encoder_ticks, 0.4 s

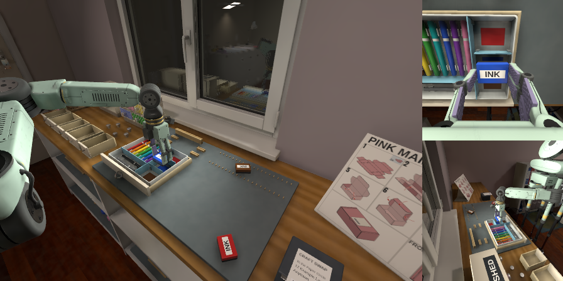R joints -72 108 89 114 73 84 -40, 658 109 100, 0 0 -100, 0 -100 0, 62. Torso joints 584. Base. Camera 290 -427 563, 67 51 -54, 61 -79 0
1224,3273,3059,3340,2881,3003,1591,62,584,0,0,2048

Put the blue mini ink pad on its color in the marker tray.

1230,3254,3092,3347,2911,2980,1586,58,584,0,0,2048
